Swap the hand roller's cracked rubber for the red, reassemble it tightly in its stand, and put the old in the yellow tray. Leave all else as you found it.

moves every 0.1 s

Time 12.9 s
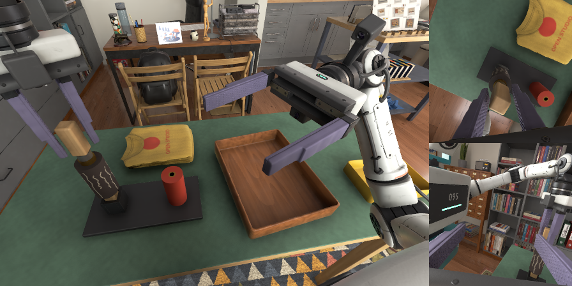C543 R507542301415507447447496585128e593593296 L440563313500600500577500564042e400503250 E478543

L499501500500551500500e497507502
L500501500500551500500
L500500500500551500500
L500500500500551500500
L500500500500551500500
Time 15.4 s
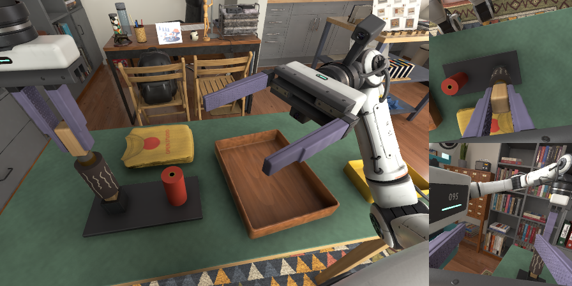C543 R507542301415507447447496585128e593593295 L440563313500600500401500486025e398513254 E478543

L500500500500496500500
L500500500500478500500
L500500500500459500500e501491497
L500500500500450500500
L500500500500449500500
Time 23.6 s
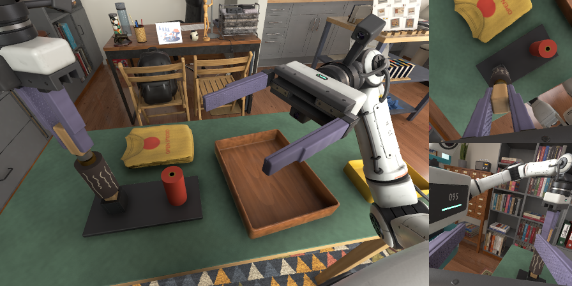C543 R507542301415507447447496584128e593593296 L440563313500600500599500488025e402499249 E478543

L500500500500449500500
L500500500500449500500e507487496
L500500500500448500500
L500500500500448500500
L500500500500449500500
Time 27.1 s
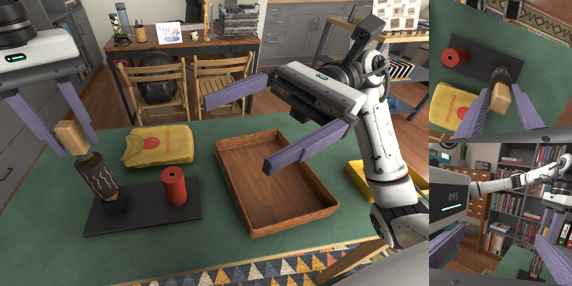C543 R507542301415507447447496585128e593593295 L440563313500600500418500443042e398512253 E478543

L500500500500548500500
L500500500500530500500
L500500500500510501500
hold
L501500499500500500460
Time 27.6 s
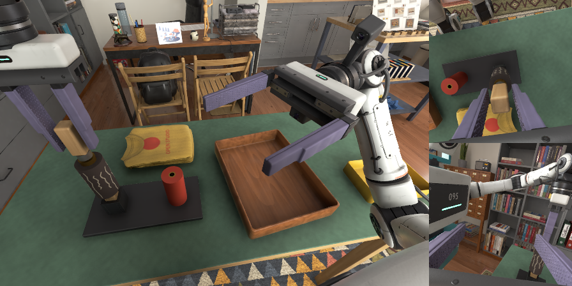C543 R507542301415507447447496585128e593593295 L440563313500600500401500486042e398513254 E478543

L500500500500500500460
L500500500500500500460
hold
L500500500500500500468
hold
hold
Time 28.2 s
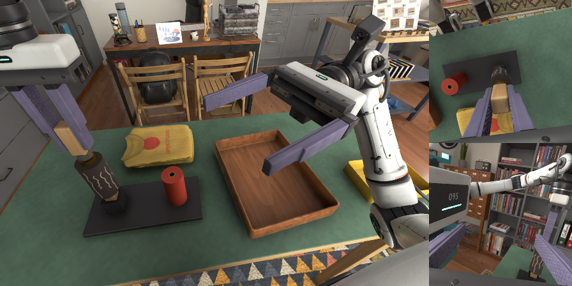C543 R507542301415507447447496585128e593593295 L440563313500600500401500486025e398513254 E478543

hold
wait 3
L500500500500478500500
L500500500500456500500
L500500500500449500500e501491496
L500500500500449500500
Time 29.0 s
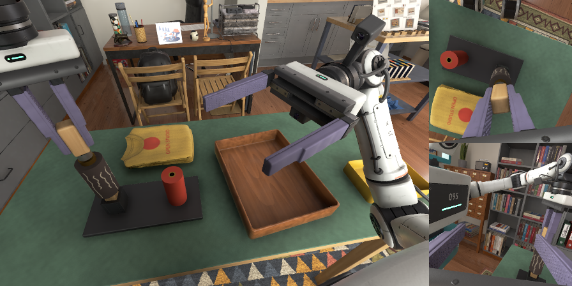C543 R507542301415507447447496585128e593593295 L440563313500600500427500431025e398511253 E478543

L500500500500449500500
L500500500500449500500
L500500500500448500500e502491497
L500500500500448500500
L500500500500449500500
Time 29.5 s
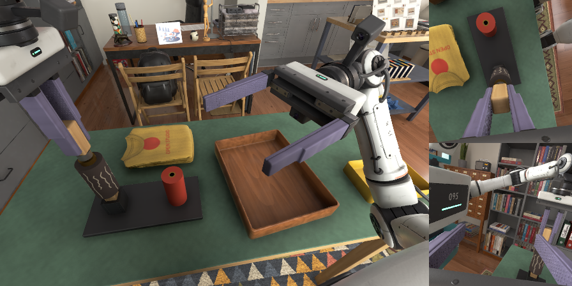C542 R507542301415507447447496585128e593593295 L440563313500600500517500401025e399507252 E478543

L500500500500449500500
L500500500500449500500e503490496
L500500500500448500500
L500500500500448500500
L500500500500449500500e504490496
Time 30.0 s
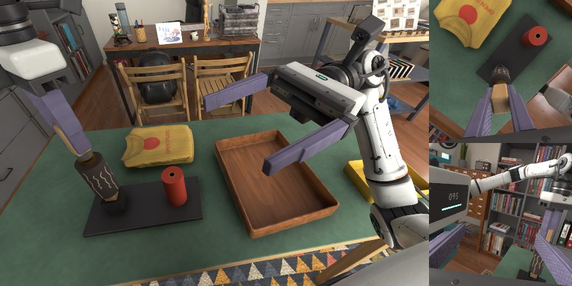C543 R507542301415507447447496585128e593593295 L440563313500600500591500459025e401502250 E478543

L500500500500449500500
L500500500500449500500
L500500500500449500500
L500500500500448500500e506488495
L500500500500448500500
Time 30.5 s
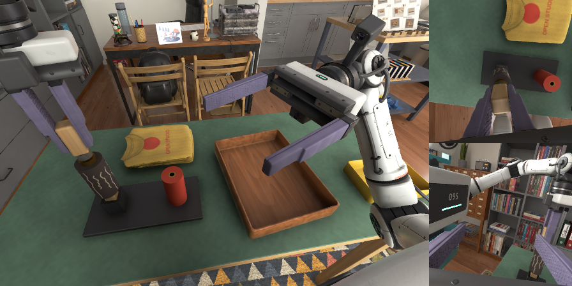C543 R507542301415507447447496584128e593593295 L440563313500600500584500553025e403496248 E478543

L500500500500449500500
L500500500500449500500
L500500500500449500500e509487496
L500500500500449500500
L500500500500452500517
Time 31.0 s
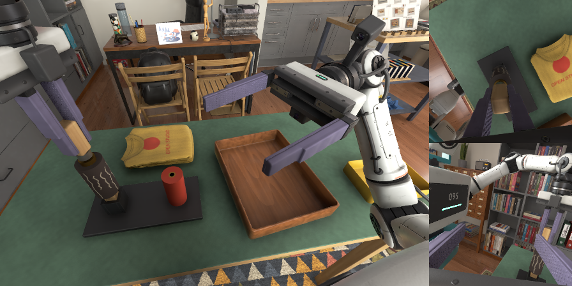C543 R507542301415507447447496584128e593593295 L440563313500600500504500600025e408490246 E478543

L500500500500470500500
hold
L500500500500499500500
L500500500500504500500
L500500500500522500500
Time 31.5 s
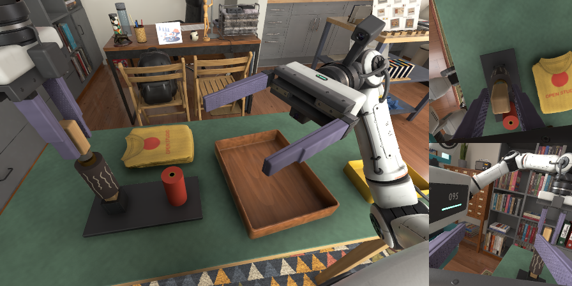C543 R507542301415507447447496585128e593593295 L440563313500600500493500600042e409489245 E478543

L500500500500541500500
L500500500500550500500
L500500500500551500500e493510503
L500500500500551500500
L500500500500551500500
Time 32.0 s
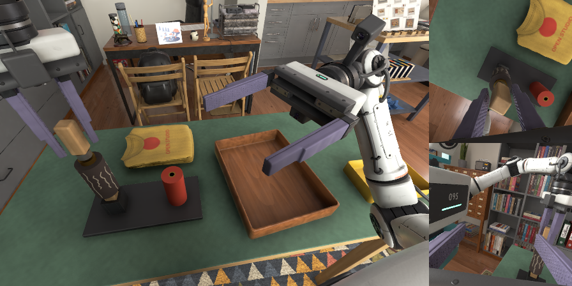C543 R507542301415507447447496585128e593593295 L440563313500600500577500564042e405494247 E478543

L500500501500551499500
L500500500500552500500e495509503
L500500500500552500500
L500500500500551500500
L500501500500551500500
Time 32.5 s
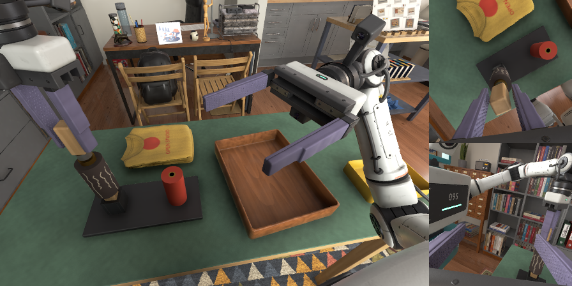C543 R507542301415507447447496585128e593593296 L440563313500600500598500482042e401500249 E478543

L500500500500551500500
L500500500500551500500e497507502
L500500500500551499500
L500500500500551499500
L500500500500551500500
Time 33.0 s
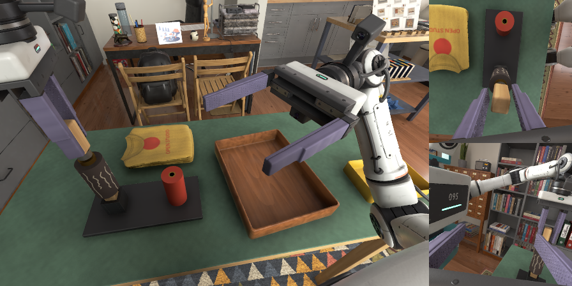C543 R507542301415507447447496585128e593593295 L440562313501600500530500405042e399506251 E478543

L500500500500552500500e499506503
L500500500500552500500
L500500500500551500500
L500501500500551500500
L500500500500551500500
